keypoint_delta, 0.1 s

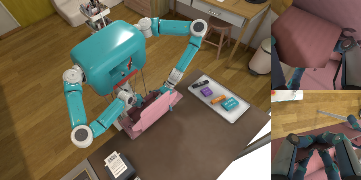R -90 932 528, 34 87 35, 94 -30 -17, 0, tips 0 -9 121, 10 0 120, 0 5 123, -6 0 122. L 20 949 527, -54 72 -44, 56 70 45, 38, tips 0 25 123, 97 0 108, 0 -27 123, -101 0 104. Base. Camera 1739, -12 82 55, 99 14 0

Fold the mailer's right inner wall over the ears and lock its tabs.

R501502500503497501495500503t500498500i501500500m500502500r498500500 L499503500506508506495494496t500510502i503500495m500500500r499500496 B500500500
